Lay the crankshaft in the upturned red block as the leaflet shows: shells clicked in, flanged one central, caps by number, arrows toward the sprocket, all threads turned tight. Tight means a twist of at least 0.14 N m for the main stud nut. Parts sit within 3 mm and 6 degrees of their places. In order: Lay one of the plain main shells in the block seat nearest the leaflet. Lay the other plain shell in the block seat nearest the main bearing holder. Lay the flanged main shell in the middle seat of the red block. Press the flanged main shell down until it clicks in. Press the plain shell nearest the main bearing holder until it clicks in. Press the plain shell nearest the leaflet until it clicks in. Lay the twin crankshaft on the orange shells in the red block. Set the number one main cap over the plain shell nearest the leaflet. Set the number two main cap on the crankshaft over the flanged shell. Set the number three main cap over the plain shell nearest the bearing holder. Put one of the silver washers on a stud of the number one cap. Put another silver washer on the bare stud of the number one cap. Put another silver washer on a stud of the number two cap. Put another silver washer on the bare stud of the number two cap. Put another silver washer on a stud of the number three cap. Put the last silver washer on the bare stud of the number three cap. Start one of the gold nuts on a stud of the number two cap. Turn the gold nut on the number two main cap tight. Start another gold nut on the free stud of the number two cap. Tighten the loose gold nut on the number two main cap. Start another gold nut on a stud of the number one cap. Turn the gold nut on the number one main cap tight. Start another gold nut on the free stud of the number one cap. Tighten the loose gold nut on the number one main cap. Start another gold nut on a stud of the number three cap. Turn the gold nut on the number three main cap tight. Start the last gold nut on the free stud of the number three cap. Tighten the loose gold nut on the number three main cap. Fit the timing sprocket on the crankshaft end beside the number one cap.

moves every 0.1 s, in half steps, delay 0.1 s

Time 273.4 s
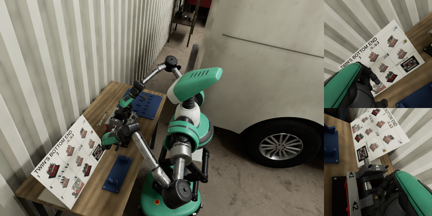C539 R469734508500600501419500442000t517535606i519556607m506544566r491540559l479540554e540670588 L464707412500600500597500476022t515479624i515428625m506457574r490460566l479461560e542691349

R504498503503588501500m500501498r499501499l500501498
R503498501503598501500e457460441
R503498501502610499500e445458420
R503498501502616499500r500501499
R503498501503618501500e439480403
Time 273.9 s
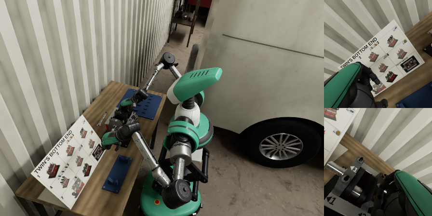C539 R469734508500600499407501537001t517535606i519556607m506545563r490542557l478541551e531658574 L464708413500600500597500476022t515479624i515428625m506457574r490460566l479461560e542692349

R503498501503618501500
R503498501502618499500e449506411
R502498499500618500500
R502498499500614500500e465522439
R502498499499578498500
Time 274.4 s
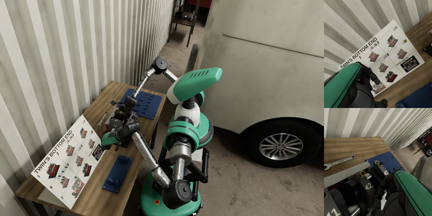C539 R470734508499600500481500598001t517535606i519556607m506545563r490542556l478541551e517658551 L464708412500600500597500476022t515479624i515428625m506457574r490460566l479461560e542692349

R501498502499532498500
R501496502
R501496502500500500500
Rt503513493i503488492r500501500
R501496502500498500500t501506497i501494497
R501496502500496500500t500499500i501500500r500499500
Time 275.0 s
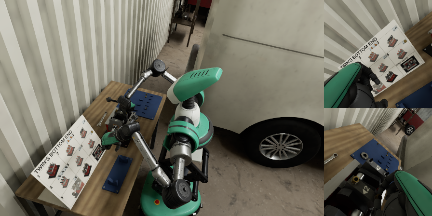C539 R470734508500600500516500599001t517535606i519556608m506545563r490542556l478541551e514660546 L464708413500600500597500476022t515479624i515428625m506457574r490460566l479461560e542692349

R501496502499494498500i500501500r500499500
R501498502499488498500t500498499i500501499
R499496503500460500500t500498500i500502499
R499494503500426500500t499496499i499504499
R499494503500402500500e537472555
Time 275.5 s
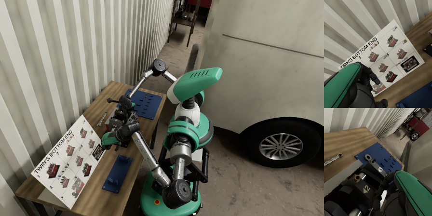C539 R470734508501600500500500600005t518531606i519558608m506545563r490542556l478541551e515659548 L464708413500600500597500476022t515479624i515428625m506457574r490460566l479461560e542692349

R501494502498390501500
R500494500500384500500t500501500i500502500m500499504r500499502l500499502
R498496501500382500500m500499507r500499506l501498505e557506593
R498500501498382501500m500498507l500499504
R498500501497384499500t501501500m500500506e562536594
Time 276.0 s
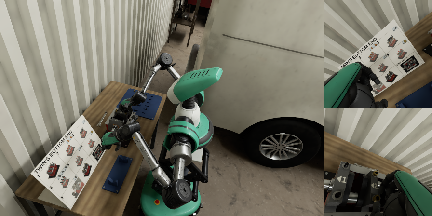C539 R469732508500600501414500552009t517529606i518563607m506544567r490541559l478540553e527656568 L464708413500600500597500476022t515479624i515428625m506457574r490460566l479461560e542692349

R499500498497392499500m500500504r500500502l500500502
R499498498498404501500m500501503r500500502e544534556
R497500499498410501500r500500502
R496500500498414501500r500500502l500500502
R497500499497418499500m500500501r500500502
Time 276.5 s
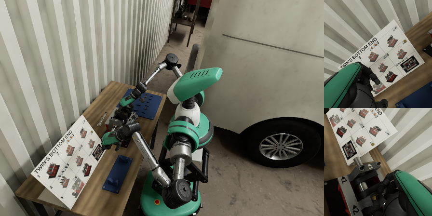C539 R469732508499600502406500465008t518530606i518563607m506543573r490541563l478540557e540666586 L464707413500600500597500476022t515479624i515428625m506457574r490460566l479461560e542692349

R497500499497420499500
R497500499497418499500l501500501
R499500498498414496500
R501500497498404496500
R501500497499392498500e435536456
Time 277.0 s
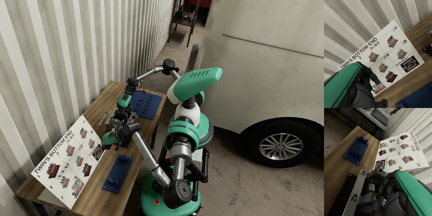C539 R469732508499600502466501406008t518530606i518563607m506543574r490541566l479540559e536679588 L464707413499600500597500476022t515479624i515428625m506457574r490460566l479461560e542692349

R500502496499386498500
R502504495499384498500e425520425
R503508496501382497500
R503506496501382497500e437506408
R504504498501412497500
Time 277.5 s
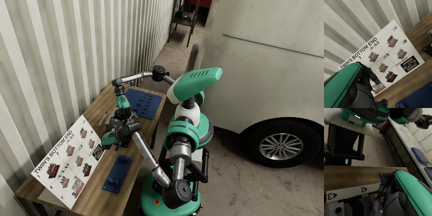C539 R469733508498600499566501425008t518530606i518563607m506543574r490541566l479540559e517687572 L464708413500600500597500476022t515479624i515428625m506457574r490460566l479461560e542692349

R502502499502460499500
hold
hold
hold
R500500500502502499500t500505500i500496500
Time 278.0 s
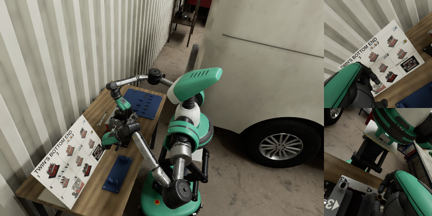C539 R469734507499600499590500456008t518530606i518563607m506543574r490541566l479540559e512687563 L464707413500600500597500476022t515479624i515428625m506457574r490460566l479461560e542692349

R502500499502504499500
R502498499502508499500i500496500
R500498500502518499500t500498500i501496500
R500500500500548500500i501496501
R500500500498578501500t500501499i500498499e538496562
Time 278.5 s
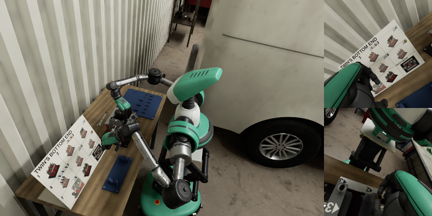C539 R469734507500600501586500449003t518533607i518559608m506543574r490541566l479540559e512687564 L464708413500600500597500476022t515479624i515428625m506457574r490460566l479461560e542692349

R499500503498600501500t501509496i501493496m500500497r500500498l500500499
R498498505500614500500t502515492i502488491r500500497l500500497e571488584
R498496505499618503500t502516491i503487491m500500497
R499496503499616503500t502516492i502485491m500500497r500500497e577472565
R501496502498606501500m500500497r500500497l501501498
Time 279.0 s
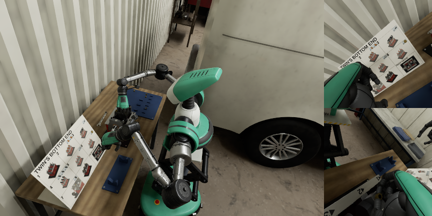C539 R469734508500600501511501401000t517535605i522557607m506543571r490541563l479540557e527685583 L464708413500600500597500476022t515479624i515428625m506457574r490460566l479461560e542692349

R501494502497594504500m500500497l501501498e552448526 Le500502500
R499496503499588503500t503515492m500500497r500500497l500501498
R501496502499582503500m500500497l500500498e530436497
R501496502499578503500m500500497r500501497l500500498
R501496502500580500500e505434473
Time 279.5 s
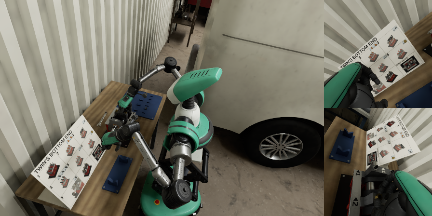C539 R469734508500600501430500429000t517535606i519557607m507544567r490541559l479541554e540671589 L464707413500600500597500476022t515479624i515428625m506457574r490460566l479461560e542692349

R502496504500582500500m500501497l500501498
R502496504501584502500r499501498
R502496504500592500500e466458443
R502496504500606500500
R502496504501616502500e443462407
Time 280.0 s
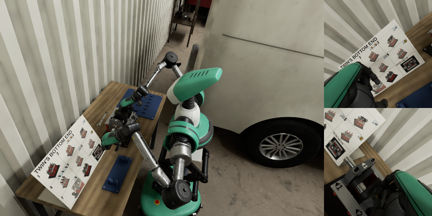C539 R469734508500600500400500499000t517535606i518557607m507545563r490542556l478541551e536658578 L464708412500600500597500476022t515479624i515428625m506457574r490460566l479461560e542692349

R503496501501618502500
R503496501500618500500e445490402
R503496501500618500500
R503496501502618499500e457514423
R503496501499618498500
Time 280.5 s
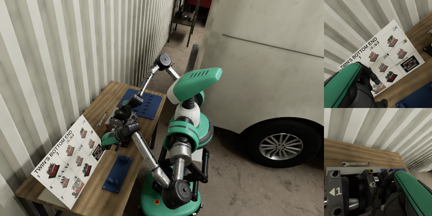C539 R470734508498600500454499589001t517535606i519556608m507545563r490542556l478542551e521653554 L464708412500600500597500476022t515479624i515428625m506457574r490460566l479461560e542692349

R503496501499592498500
R503496501499544498500
hold
hold
hold
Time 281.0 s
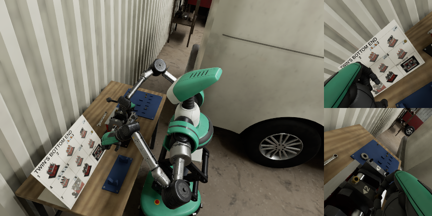C539 R470734507499600501515499599001t517535606i518557608m507545563r490542556l478542551e515658544 L464708413500600500597500476022t515479624i515428625m506457574r490460566l479461560e542692350

R503498501500500500500
hold
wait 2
R503498501500500500500
hold
hold
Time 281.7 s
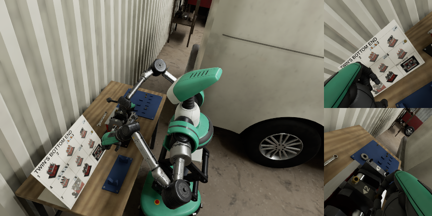C539 R470734507498600502515498599001t517535606i518557608m507545563r490542556l478542551e515658544 L464708413500600500597500476022t515479624i515428625m506457574r490460566l479461560e542692349

hold
R501496502496498497500t502511494i502490494r500501500
R501496502496496495500t501503498i501497498r500501500
R502494504496492497500t500499500i500501500r500499500
R501494502499482498500t500499500r500499500
R500492504499452498500t500498500i500502500
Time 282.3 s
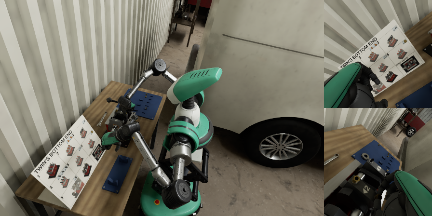C539 R470734507500600500512500599002t517534606i519557608m507545563r490542556l478542551e515658545 L464708412500600500597500476022t515479624i515428625m506457574r490460566l479461560e542692349

R500492504499422498500t500497500i500503499
R500492504499400498500t500496499i499504499e538474557
R499494503500388500500i499503500e547478571
R500496500500382500500
R499498498499382498500t500501500i500502500m500499504r500499502l500499502e555510598
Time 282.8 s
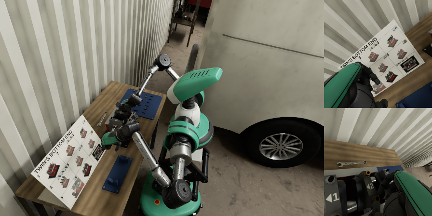C539 R470732508500600501442499581009t517529606i518562608m507545563r490542556l478542551e523653557 L464707413500600500597500476022t515479624i515428625m506457574r490460566l479461560e542692349

R499500498499382498500m500499506r500499506l500498505
R500500500498384501500i500501500m500500506l500499504e560538593
R500502500498394501500m500500506
R499500498497404499500m500500505r500500502l501499503
R497500499497410499500m500500504r500500502e527540543
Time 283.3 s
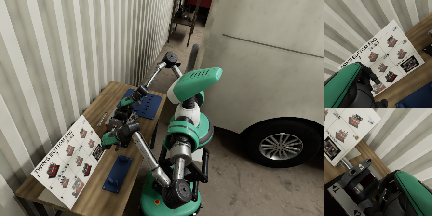C539 R469732508500600502401500488008t517530606i518563608m507544570r490541562l478540555e537660581 L464708413500600500597500476022t515479624i515428625m506457574r490460566l479461560e542692349

R497500499497416499500r500500502l501499503
R496500497497420499500r500500502e498562528
R498500496497420499500r500500502e483576519
R500502500497416499500l500500501
R500500500497410499500r500500501
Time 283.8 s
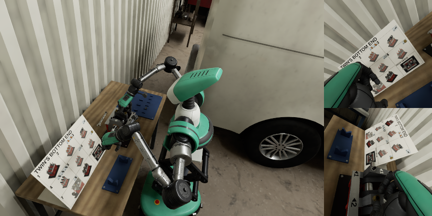C539 R469732508499600502434501425008t517530606i518563608m507544574r490540565l479539559e539674589 L464708413500600500597500476022t515479624i515428625m506457574r490460566l479461560e542692349

R499500498497400499500
R500500496499390498500e433534452
R500504496499384498500
R502504495499382498500e426518422
R503506496501382497500
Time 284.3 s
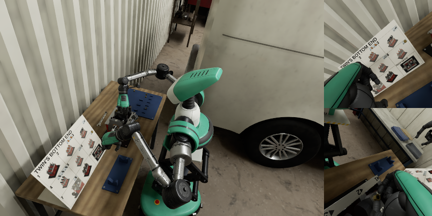C539 R469732508498600501521501402008t517530606i518563608m507544574r490540566l479539559e524686580 L464707413500600500597500476022t515479624i515428625m506457574r490460566l479461560e542692349

R503506496502384499500e439502409
R503506496502422499500
R502500499504470498500
R501500502502494499500
Rm500500501
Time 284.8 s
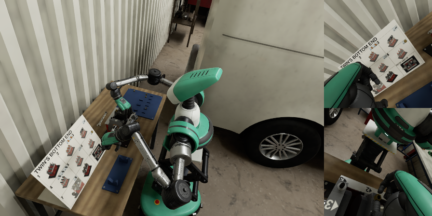C539 R469734507500600499590500456008t517530606i518563608m507544574r490540566l479539559e512687563 L464708412500600500597500476022t515479624i515428625m506457574r490460566l479461560e542692349

hold
Rt500501500i500498500
R499500498502502499500t500505500i500495500
R500500500502504499500
R500500500502508499500i501495500
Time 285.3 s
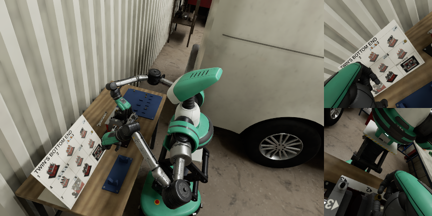C539 R469734507500600499590500456006t517531606i518562608m507544574r490540566l479539559e512687563 L464708413500600500597500476022t515479624i515428625m506457574r490460566l479461560e542692349

R500500500500514500500t500498500i501495500
R500500500501540502500t501502498i501495497m500500499
R500500500501574502500t502509495i502490494m500500497r500500497l501501498e537498560
R497500504498598501500t502516492i503486490
R498500505498612501500m500500497r500500497l501500497e565488582
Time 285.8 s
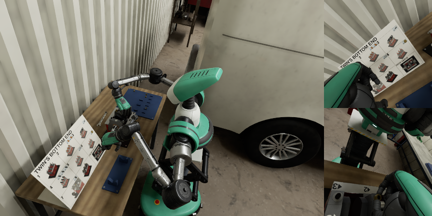C539 R469734507500600501577501436003t517533606i519557608m507544574r490540566l479539559e516687569 L464708412500600500597500476022t515479624i515428625m506457574r490460566l479461560e542692349

R500498504498618501500t501517492i503484490m500500497r500500497l500500497
R500498504499618503500t502516492m500500497e575472566
R502498504499608503500m500500497r500500497l500500498
R501498502498596501500i503483489m500500497r500500497l500501498e553450528 Le500500500
R503498501498588501500
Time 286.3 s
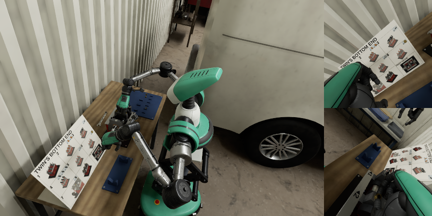C539 R468734508500600502483502401001t517535606i519558608m507544569r490540561l479539555e534682588 L464707413500600500597500476022t515479624i515428625m506457574r490460566l479461560e542692349

R503498501499584503500m500500497r500501497l500501498e530438499
R503498501499582503500
R502498499501582502500m500500497l500501498e504440476
R502498499503584501500
R502498499504586503500m500501498r499501499l500501499e477450456
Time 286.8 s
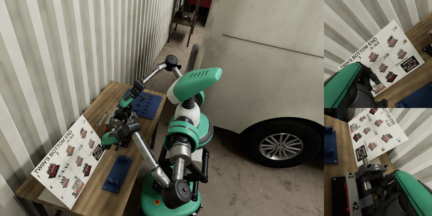C539 R469734508501600500413501451000t517535606i519557608m507544564r490541557l478541552e540666587 L464707413500600500597500476022t515479624i515428625m506457574r490460566l479461560e542692350

R502498499504594503500
R502498499503608501500e450454422
R502498499503616501500
R502498499504618500500e438474397
R502498499504620500500
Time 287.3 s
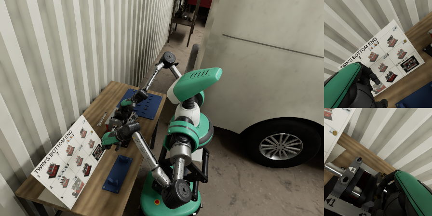C539 R470734508500600498409500541001t516535606i520557608m507545562r490542556l478542551e530656570 L464708413500600500597500476022t515479624i515428625m506457574r490460566l479461560e542692350

R502498499504620500500e446502404
R500498500504618498500
R500498500503618496500t505516491r500501499e458524429
R501498497503592496500
R500498500503546496500
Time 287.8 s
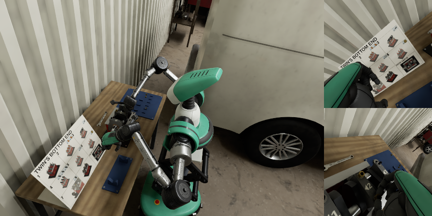C539 R470734507498600499495501600001t516535606i520557609m507545562r490542556l478542551e517657548 L464707412500600500597500476022t515479624i515428625m506457574r490460566l479461560e542692349

hold
hold
hold
R498498501500498496500t503509496i501491495
R498496501500496496500t500499500i500499500
